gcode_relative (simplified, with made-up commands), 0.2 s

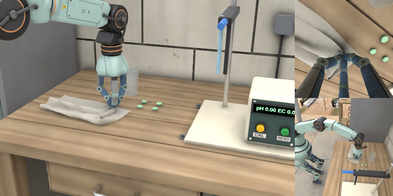R 631 -186 33, 1 0 -100, 2 -100 0, 0, tips 0 -7 147, 7 3 147, -6 3 147. Camera -298 -609 463, 88 30 -38, 32 -95 0

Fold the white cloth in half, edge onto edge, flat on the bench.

G91 G1 X-0.5 Y-0.5 Z-0.4 A0.0 B-0.1 C-0.1 S33.0
